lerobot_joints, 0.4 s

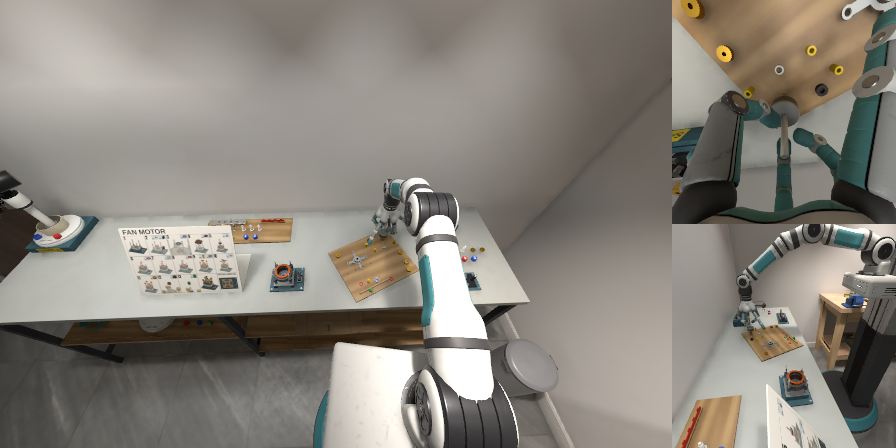R joints -4 71 57 0 52 -32, 749 52 942, 0 0 -100, 81 59 0, 22, tips 0 -19 133, 113 -37 129, 11 15 132, -11 15 132, -112 -37 130. Torso joints 866. Base. Camera 21 197 1808, 64 8 -76, 12 -99 0
{"j1.pos": -4.3, "j2.pos": 70.7, "j3.pos": 57.3, "j4.pos": -0.2, "j5.pos": 51.8, "j6.pos": -31.6, "grip.pos": 14, "thumb_x.pos": 0.0, "thumb_y.pos": -19.2, "thumb_z.pos": 132.9, "index_x.pos": 112.7, "index_y.pos": -36.9, "index_z.pos": 129.2, "middle_x.pos": 11.1, "middle_y.pos": 15.4, "middle_z.pos": 132.4, "ring_x.pos": -11.3, "ring_y.pos": 15.5, "ring_z.pos": 132.2, "little_x.pos": -111.6, "little_y.pos": -36.6, "little_z.pos": 130.2, "t1.pos": 865.9, "forward.pos": 0.0, "left.pos": 0.0, "turn_left.pos": 0.0}

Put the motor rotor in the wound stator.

{"j1.pos": -4.4, "j2.pos": 70.9, "j3.pos": 57.1, "j4.pos": -0.2, "j5.pos": 51.9, "j6.pos": -31.5, "grip.pos": 7, "thumb_x.pos": 0.0, "thumb_y.pos": -12.4, "thumb_z.pos": 132.3, "index_x.pos": 112.8, "index_y.pos": -37.1, "index_z.pos": 129.4, "middle_x.pos": 8.1, "middle_y.pos": 11.4, "middle_z.pos": 132.4, "ring_x.pos": -8.3, "ring_y.pos": 11.5, "ring_z.pos": 132.2, "little_x.pos": -112.6, "little_y.pos": -36.6, "little_z.pos": 129.2, "t1.pos": 865.9, "forward.pos": 0.1, "left.pos": 0.2, "turn_left.pos": 0.0}
